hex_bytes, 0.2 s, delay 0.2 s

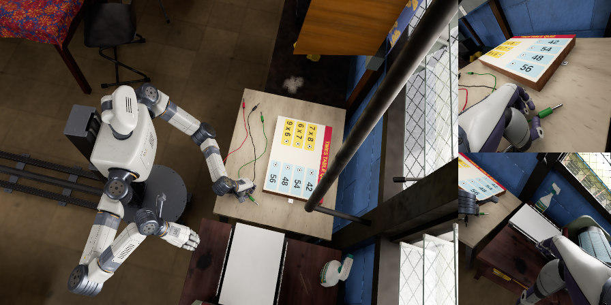R -143 1390 249, 0 100 0, 97 0 -24, 96, tips 15 -12 123, 21 106 124, 4 106 125, -13 107 122, -28 104 102. L 144 1662 492, 23 94 -25, -74 0 -67, 6, tips 18 -32 106, 18 -62 108, 6 -44 74, -10 -40 66, -22 -39 59. Base. Camera 1682, 3 92 40, 100 -3 0

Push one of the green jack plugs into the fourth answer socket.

800800800800800800000800800800800800800800800800800800800800800800800800800800800800EE8800800800800800800800800800800800800800800800800800800
